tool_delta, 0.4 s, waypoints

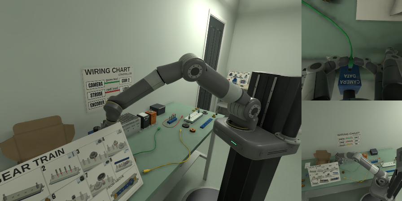R -230 512 676, -23 96 13, -64 -5 -76, 10, tips 0 -19 157, 30 105 172, 0 14 160, -30 95 176. Base. Camera 563, 1 31 95, 100 -3 0

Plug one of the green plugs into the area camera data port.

R480500509496502501490t500505498i500503498m500492495r500500500 B501500500
